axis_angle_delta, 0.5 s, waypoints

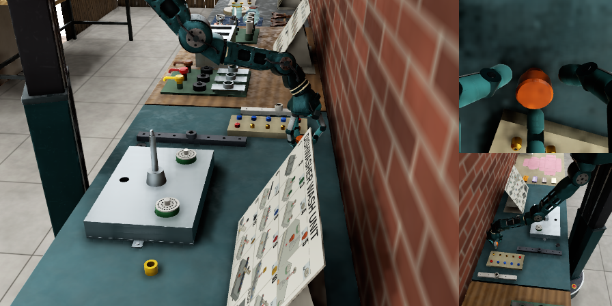R 588 -119 836, 0 0 -100, -85 53 0, 52, tips 0 -34 153, 30 17 153, -30 17 153. Base. Camera 26 -1292 1504, 24 84 -49, 96 -27 0

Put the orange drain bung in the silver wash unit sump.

position: 0.0 0.0 0.0; rotation: 0.06 -0.98 -0.20 0.1; gripper: 4.0; thumb: 0.0 0.6 0.0; index: -0.5 -0.3 0.0; middle: 0.5 -0.3 0.0
base: 0.0 0.0 0.0
